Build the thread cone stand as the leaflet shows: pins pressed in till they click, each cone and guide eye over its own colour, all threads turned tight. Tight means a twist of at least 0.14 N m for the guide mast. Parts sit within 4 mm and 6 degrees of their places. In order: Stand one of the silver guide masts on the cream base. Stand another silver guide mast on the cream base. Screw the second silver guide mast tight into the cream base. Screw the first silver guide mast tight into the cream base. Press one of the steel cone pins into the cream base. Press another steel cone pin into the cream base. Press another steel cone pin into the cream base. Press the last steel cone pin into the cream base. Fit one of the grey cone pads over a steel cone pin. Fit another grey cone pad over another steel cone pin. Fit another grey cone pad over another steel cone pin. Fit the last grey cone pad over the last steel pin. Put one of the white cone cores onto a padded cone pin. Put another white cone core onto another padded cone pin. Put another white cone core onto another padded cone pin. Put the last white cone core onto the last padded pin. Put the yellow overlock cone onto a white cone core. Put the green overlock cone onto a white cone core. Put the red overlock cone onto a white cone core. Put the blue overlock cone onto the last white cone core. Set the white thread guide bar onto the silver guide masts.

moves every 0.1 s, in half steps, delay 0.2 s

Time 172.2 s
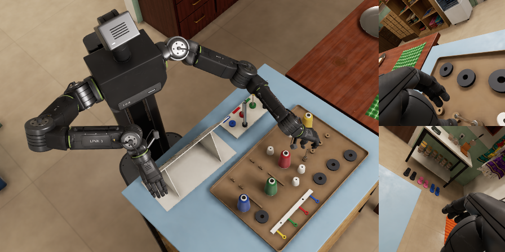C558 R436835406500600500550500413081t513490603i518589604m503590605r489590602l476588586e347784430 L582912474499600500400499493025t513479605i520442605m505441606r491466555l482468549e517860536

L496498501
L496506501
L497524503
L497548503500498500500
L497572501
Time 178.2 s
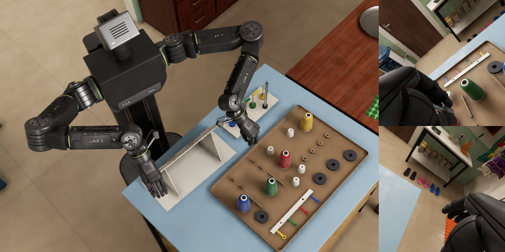C558 R436835406500600500550500413081t513490603i518589604m503590605r489590602l476588586e348784430 L517878465500600500423500564006t513471604i519453605m505452606r492464547l481465542e526817550

hold
L494504523500506500500
L487514548500512500500
L481532576500522500500
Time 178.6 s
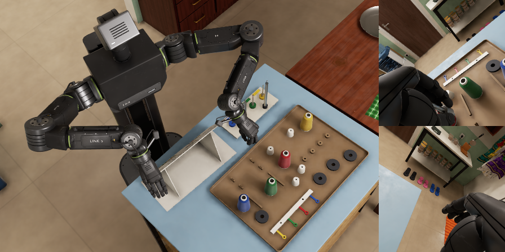C558 R436835406500600500550500413081t513490603i518589604m503590605r489590602l476588586e347784430 L517878466500600500423500564006t512471604i520454605m505451605r492464547l481465542e526818551

L476546594500530500500
L476556600500538500500
L476558600500540500500
L476556595502542501500
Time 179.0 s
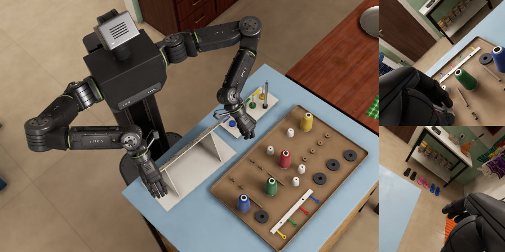C558 R436835406500600500550500413081t513490603i518589604m503590605r489590602l476588586e347784430 L514884479500600500433500574006t512471604i520454605m505451605r492464547l481465542e523824569

L476554594502542501500t500488496i499504499m500507497
L476554594500542500500t500487496i498505499
L476554594499542502500t500486495i498505498m500508496
L478556596499542502500
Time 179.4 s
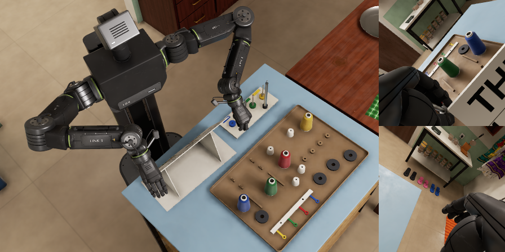C558 R436835406500600500550500413081t513490603i518589604m503590605r489590602l476588586e348784430 L510895495500600501454500589006t512471604i520454605m505451605r492464547l481465542e514828589

L478556596500542500500
L478556596500538500500
L478552590500534500500e464468534
L481544576502526501500
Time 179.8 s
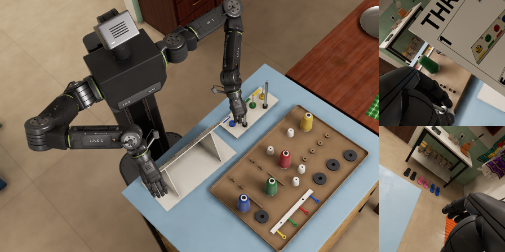C558 R436835406500600500550500413081t513490603i518589604m503590605r489590602l476588586e348784430 L507903510500600500475500597006t512471604i519454605m505451605r492464547l481465542e506827600

L485532558502520501500t500489496i499504499m500507497
L491518535t500490497
Lt500491497i500503499m500506498
L496502505
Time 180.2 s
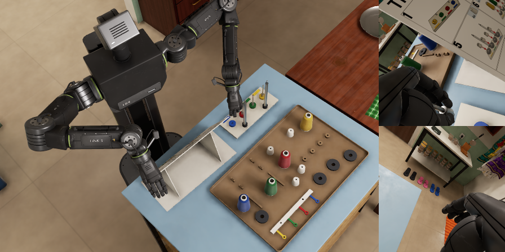C558 R436835406500600500550500413081t513490603i518589604m503590605r489590602l476588586e348784430 L504912523500600500492500600006t512471604i519454605m505451605r492464547l481465542e501821604

hold
hold
hold
R497510501e501514498 L497508501e500512500
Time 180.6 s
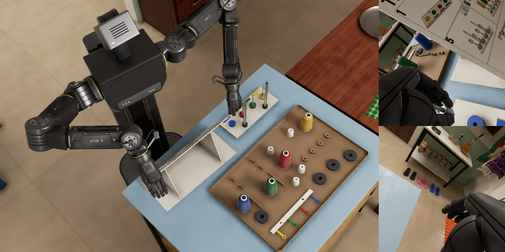C558 R436835406500600500550500413081t513490603i518589604m503590605r489590602l476588586e348784430 L503913525500600501494499600006t512471604i520454605m505451606r492464547l481465542e501820604

R497526501e501530498 L498526499e500528500
R496544501e501546498 L498544499e500546500
R496556501e501554498 L498556499t501489497i499504499m500507497e503558499
R497562501e501556498 L497560501e503560499
R497556501e501554498 L497556501t501489496e500556500
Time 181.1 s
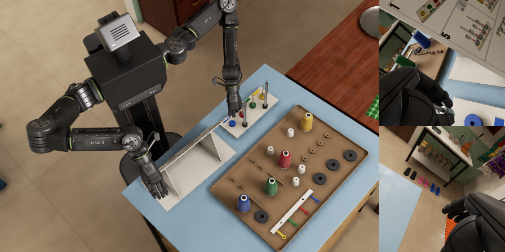C558 R436840406500600500550500413081t513490603i518589604m503590605r489590602l476588586e348791429 L503918525500600501494499600006t512471604i520454605m505451606r492464547l481465542e501827604

R497542501e501548503 L497542501e497546501
R497522501e501532503
L497508501
hold
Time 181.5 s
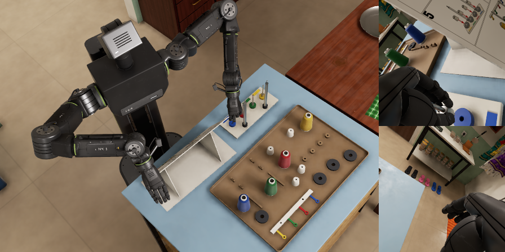C558 R436849406500600500550500413081t513490603i518589604m503590605r489590602l476588586e348799430 L504927525500600501494499600006t513471604i520454605m505451606r492464547l481465542e501835604

hold
hold
L497510501
L497518501
L497518501
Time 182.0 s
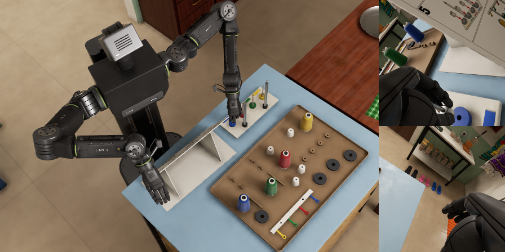C558 R436850406500600500550500413081t513490603i518589604m503590605r489590602l476588586e348800430 L503928525500600501494499600006t513471604i520454605m505451606r492464547l481465542e501836604

L497510501
L497508501
L497510501
L498514499
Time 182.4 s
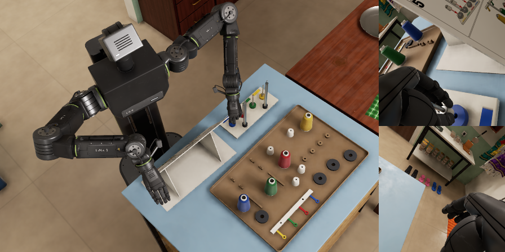C558 R436850406500600500550500413081t513490603i518589604m503590605r489590602l476588586e348800430 L503931525500600501494499600006t513471604i520454605m505451606r492464547l481465542e501838604

L500514500
hold
Lt500487496i499504498m500507497
L497504501t500486495i498505498m500508496
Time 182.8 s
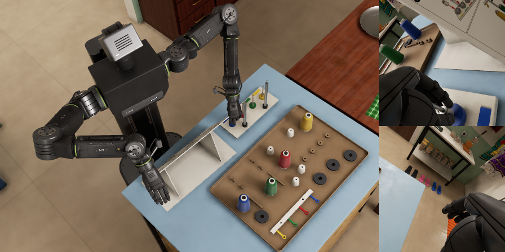C558 R436850406500600500550500413081t513490603i518589604m503590605r489590602l476588586e348800430 L503933525500600501494499600006t513471604i520454605m505451605r492464547l481465542e502839603

hold
hold
L499510502t501486495
L499516502
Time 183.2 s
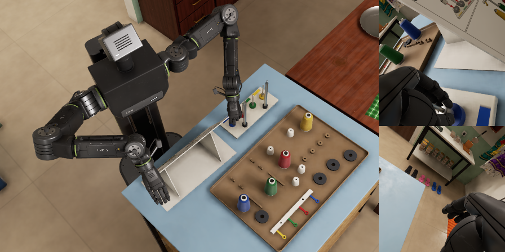C558 R436850406500600500550500413081t513490603i518589604m503590605r489590602l476588586e348800430 L503933525500600501494499600006t512471604i519454605m505452605r492464547l481465542e502840603

L499520502
L499522502
L499518502
L501514504500500500500
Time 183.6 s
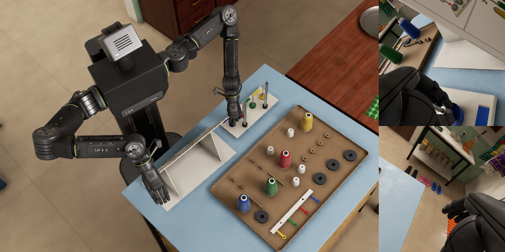C558 R435850406500600500550500413081t513490603i518589604m503590605r489590602l476588586e348800430 L503934525500600501494499600006t512471604i519455605m505452605r492464547l481465542e502841603

L501506504
L501498504
L501494503
L501490503
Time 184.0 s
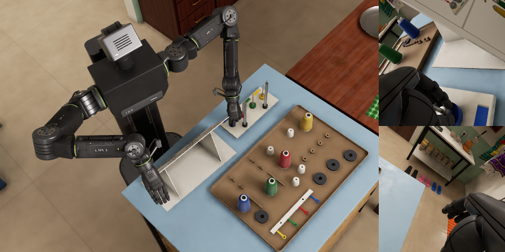C558 R435850406500600500550500413081t513490603i518589604m503590605r489590602l476588586e348800430 L503935525500600500494500600006t512472604i519455604m505452604r492464547l481465542e502841603

hold
hold
Li499507497
hold
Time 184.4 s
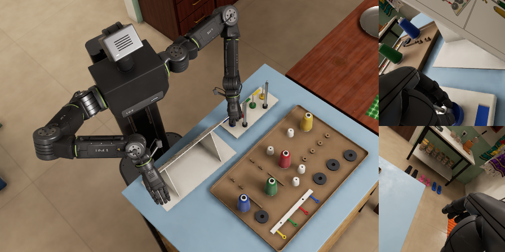C558 R436850406500600500550500413081t513490603i518589604m503590605r489590602l476588586e348800430 L503934525500600501494499600006t513471604i519454605m505451605r492464547l481465542e502840603

hold
L497498501
hold
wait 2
L497498501
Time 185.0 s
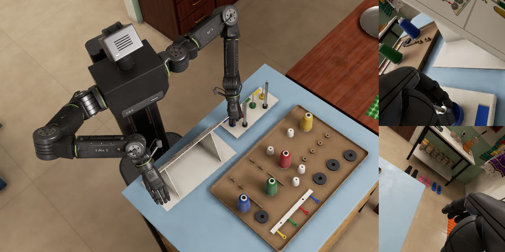C558 R436850406500600500550500413081t513490603i518589604m503590605r489590602l476588586e348800430 L503934525500600500494500600006t513471604i520454605m505451605r492464547l481465542e502840603

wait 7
Lt500489497i499505498m500507497
L497496501t500496499i500502499m500503499
L497494501t500501500i500499500m500499500
L497494501t500501500i500499500m500499500
Lt500502500i500498500m500498500
Lt500502500i500498500m500498500
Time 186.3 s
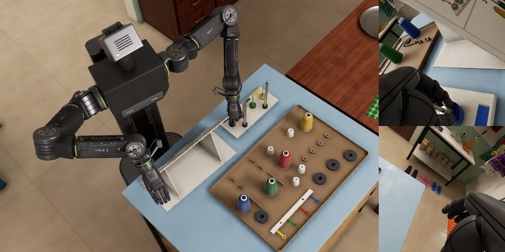C558 R436850406500600500550500413081t513490603i518589604m503590605r489590602l476588586e348800430 L503934525500600500494500600009t513473604i520453605m505450606r492464547l481465542e502840603

Lt500505500i500494500m500495500r500500501l500500501
L500498500t500510500i500487500m500489499r500501503l500501503
Lt500515500i500483500m500485499r500503504
Lt500518500i500481500m500483500r500502505l500501503
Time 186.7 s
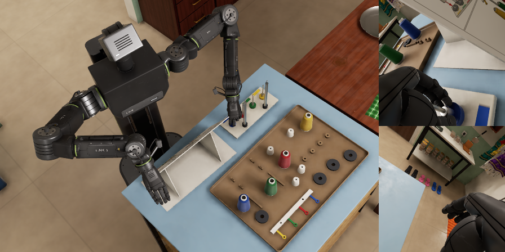C558 R436850406500600500550500413081t513490603i518589604m503590605r489590602l476588586e348800430 L503934525500600500494500600019t513478604i520447605m506444606r492464548l481465543e502840603

Lt500519500i500481500m500482500r500501503
Lt500514500i500485500m500486500r500500502l501502503
Lr500500502
Ll501501502
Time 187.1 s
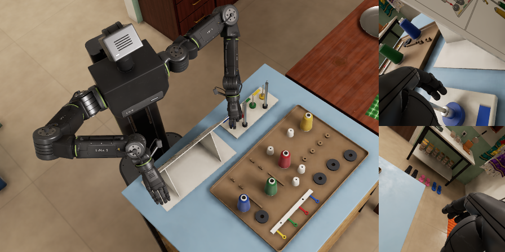C558 R436850406500600500550500413081t513490603i518589604m503590605r489590602l476588586e348800430 L504934525500600500494500600062t513498605i520424605m506423605r492466552l481466547e502840603

Lr500500502
Ll500500501
Lr500500502l500500501
Ll500500501
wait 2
R497496501 L497496501
R497484501e500486500 L497484501e500486500
R497468501e500468500 L497466501e500468500
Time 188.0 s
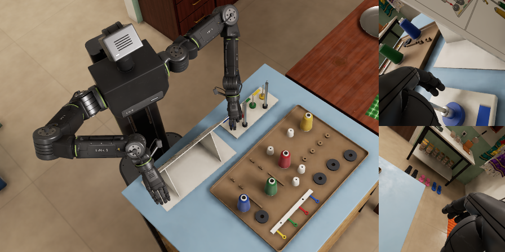C558 R436850406500600500550500413081t513490603i518589604m503590605r489590602l476588586e348800430 L504934525500600500494500600069t513502605i520420605m506420605r492467556l482468550e502840603

R496448501e500452500 L497448501e500452500
R496436501e500446500 L497436501e500440500
R496434501e500444500 L497434501e500438500
R497440501e502444501 L497438501e500442500
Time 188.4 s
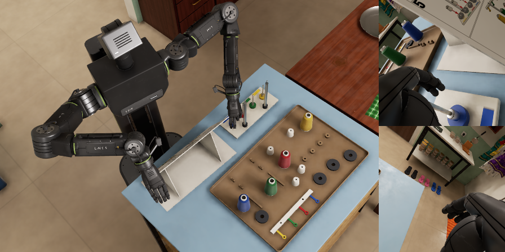C558 R436844406500600500550500413081t513490603i518589604m503590605r489590602l476588586e348793430 L504928525500600500494500600069t513502605i520420605m506420605r492467556l482468550e502832604

R497446501e502446501 L497444501e501446498
R497452501e500450500 L498452499e503452499
R497462501e501454498 L498464499e503462497
hold
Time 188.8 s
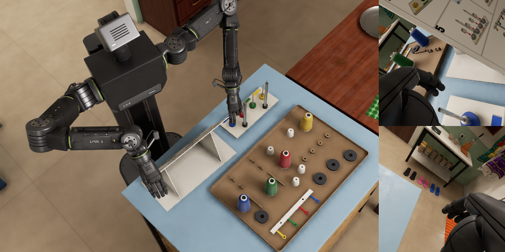C558 R436834406500600500550500413081t513490603i518589604m503590605r489590602l476588586e348785430 L503918525500600500494500600069t513502605i520420605m506420605r492467556l482468550e501825604

hold
hold
hold
hold
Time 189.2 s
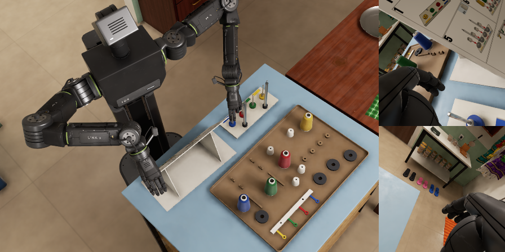C558 R436830406500600500550500413081t513490603i518589604m503590605r489590602l476588586e348780430 L503914525500600500494500600069t513502605i520420605m506420605r492467556l482468550e502820603

L495468502
L495436502
L496400501
L505382493
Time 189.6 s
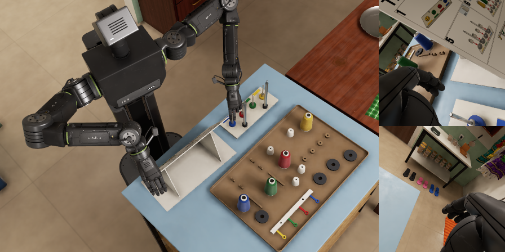C558 R436830406500600500550500413081t513490603i518589604m503590605r489590602l476588586e348780430 L503909525500600500494500600069t513502605i520420605m506420605r492467556l482468550e501816604

L525384473e493412489
L546398449e511444476
L567416427e531484469
L580428414500500500500e543516463
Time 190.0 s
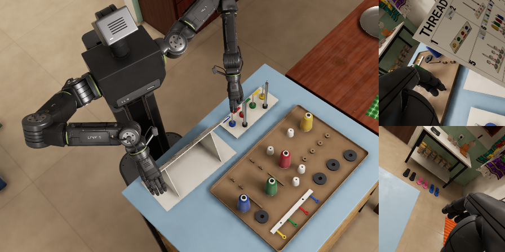C558 R435830406500600500550500413081t513490603i518589604m503590605r489590602l476588586e348779430 L507890522500600501494499600069t513502605i520420605m506420605r492467556l482468550e499802603

L584434409e549538458
L586436410
L584436409
L584438409
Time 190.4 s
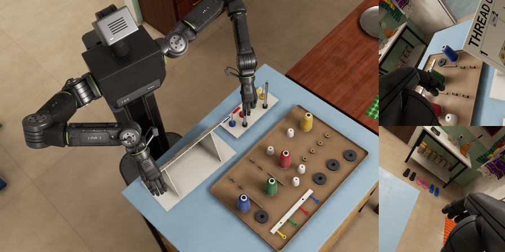C558 R436830406500600500550500413081t513490603i518589604m503590605r489590602l476588586e348780430 L522879507500600501494498600069t513502605i520420605m506420605r492467556l482468550e507806596

L584440409
L583448411
L572486424
L555528441
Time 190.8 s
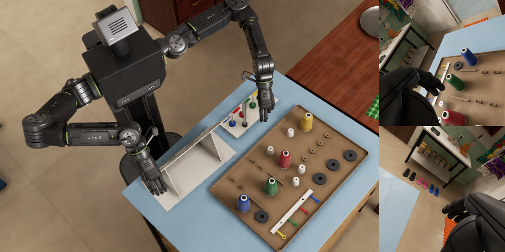C558 R436830406500600500550500413081t513490603i518589604m503590605r489590602l476588586e348780430 L537869491499600501495499600069t513502605i520420605m506420605r492467556l482468550e517816584

L532556465
L514560486
L503542499
hold
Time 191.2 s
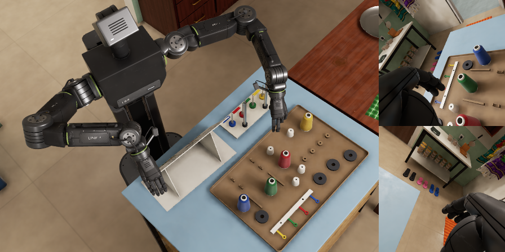C558 R436830406500600500550500413081t513490603i518589604m503590605r489590602l476588586e347780430 L545875483499600501494499600069t513502605i520420605m506420605r492467556l482468550e521822575

L497506501
hold
hold
R497500501 L497500501
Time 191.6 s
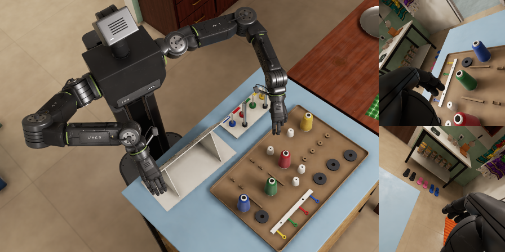C558 R436830406500600500550500413081t513490603i518589604m503590605r489590602l476588586e347780430 L545878483500600501494499600069t513502605i520420605m506420605r492467556l482468550e521823575

R497508501e501510498 L497508501e501508498
R496524501e501526498 L497522503e501524498
R496542501e501542498 L497540501e501540498
R496558501e501554496 L496556501e501552496
R497562501e503556497 L496560499e501554496
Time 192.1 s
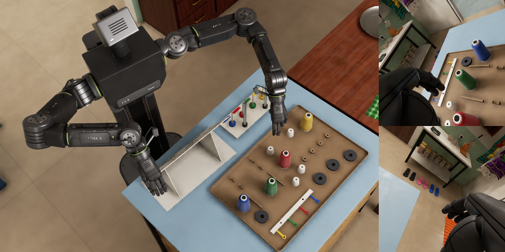C558 R436832406500600500550500413081t513490603i518589604m503590605r489590602l476588586e347783430 L545881483500600501494499600069t513502605i520420605m506420605r492467556l482468550e521826575

R497556501e503556499 L497556501e501554496
R497552501e503554499 L497552501e501556498
R497548501e503552499 L497548501e501554498
R496542501e502548501 L497542501e501552498
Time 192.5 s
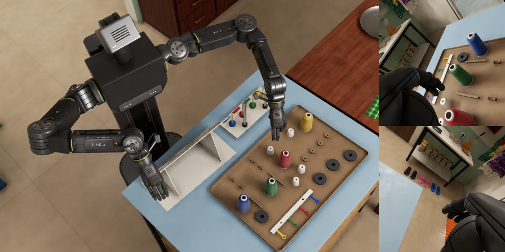C558 R436842406500600500550500413081t513490603i518589604m503590605r489590602l476588586e348790429 L545890483500600501494499600069t513502605i520420605m506420605r492467556l482468550e521833575

R496528501e501538503 L497526501e501540498
hold
hold
L497498501
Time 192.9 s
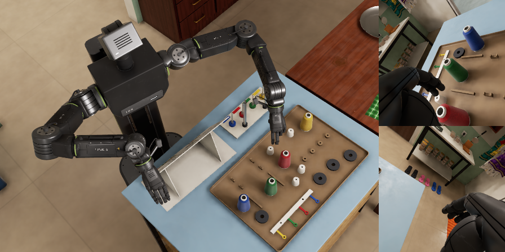C558 R436850406500600500550500413081t513490603i518589604m503590605r489590602l476588586e347799430 L545898483500600501494499600069t513502605i520420605m506420605r492467556l482468550e521842575

hold
hold
B500501499
B498505491
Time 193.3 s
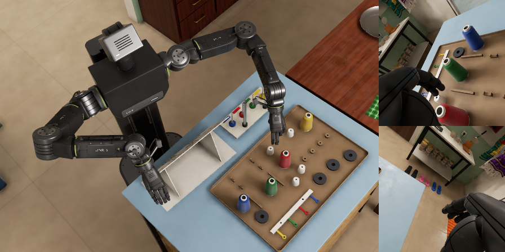C558 R436850406500600500550500413081t513490603i518589604m503590605r489590602l476588586e347799430 L545898483500600501494499600069t513502605i520420605m506420605r492467556l482468550e521842575

B494512476
B490520461
B487527448
B485532438
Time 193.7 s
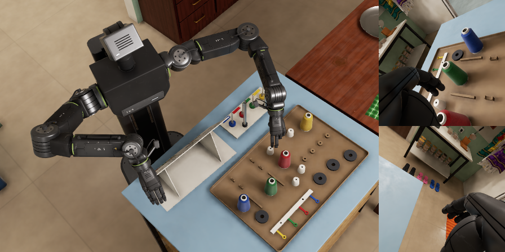C558 R431850406500600500545500411081t513490603i518589604m503590605r489590602l476588586e345799434 L544898478500600501499499600069t513502605i520420605m506420605r492467556l482468550e524842573

B484535431
B484536429
B484536430
B485533436
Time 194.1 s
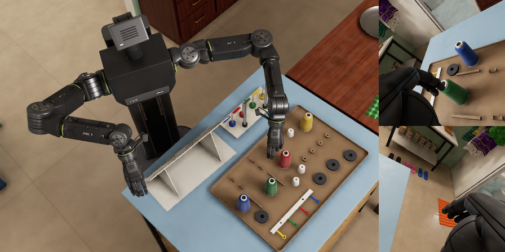C558 R414850416500600500525500403081t513490603i518589604m503590605r489590602l476588586e335800462 L540898462500600501520499598069t513502605i520420605m506420605r492467556l482468550e541842557

B487528445
B490522457
B493515471
B497506487
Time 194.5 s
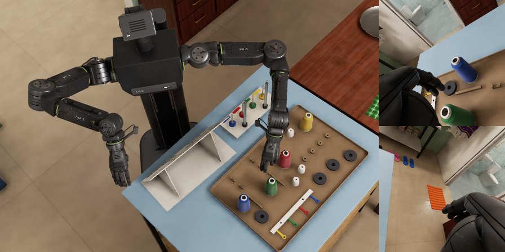C558 R402850426500600500509500400081t513490603i518589604m503590605r489590602l476588586e332800484 L534898450500600501537499593069t513502605i520420605m506420605r492467556l482468550e550843543

L496498501
hold
hold
hold
